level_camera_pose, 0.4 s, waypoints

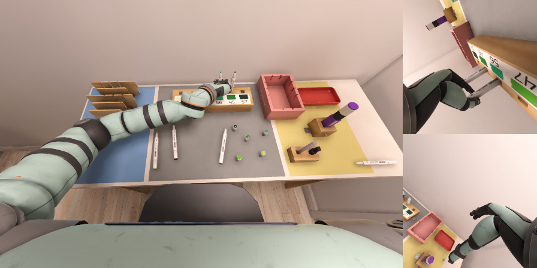R 397 33 298, 0 100 0, 0 0 100, 81, tips 13 -10 103, 18 89 104, 3 90 105. L 70 436 434, -1 34 94, -100 1 -2, 4, tips 13 -27 105, 13 -50 105, 6 -38 54. Base. Head 0 57. Camera 552, 0 90 43, 100 0 0
R599508325500600500500500600081t500500500i500500500m500500500 L517609358499534594400501498004t500500500i500500500m500500500 B500500500 E500500

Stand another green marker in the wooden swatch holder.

L517609358499534594400501498005t500501500i500499500m500500499
